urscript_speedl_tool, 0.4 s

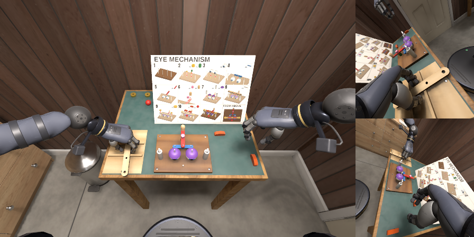R 249 439 262, 0 100 0, -87 0 50, 29, tips 15 25 125, 24 68 125, 6 69 125, -10 40 66, -22 39 59. L -206 585 300, -1 100 -1, -100 -1 -8, 31, tips 15 -24 125, 24 -70 126, 6 -69 126, -10 -40 66, -21 -40 60. Base. Head 0 52. Camera 1473, 0 79 61, 100 0 0

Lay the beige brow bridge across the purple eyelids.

speedl(in_tool([0.000, 0.000, 0.000, 0.00, 0.00, 0.00]), a=5) # right
rq_move(180) # right
set_thumb([0.000, 0.000, 0.000]) # right
set_index([0.000, 0.000, 0.000]) # right
set_middle([0.000, 0.000, 0.000]) # right
set_ring([0.000, 0.000, 0.000]) # right
set_little([0.000, 0.000, 0.000]) # right
speedl(in_tool([-0.001, -0.001, 0.008, 0.00, 0.00, 0.00]), a=5) # left
rq_move(194) # left
set_thumb([0.000, -0.015, 0.000]) # left
set_index([0.000, 0.015, 0.000]) # left
set_middle([0.000, 0.015, 0.000]) # left
set_ring([0.000, 0.000, 0.000]) # left
set_little([0.000, 0.000, 0.000]) # left
set_base([0.000, 0.000, 0.000])
set_head([0.00, 0.00])
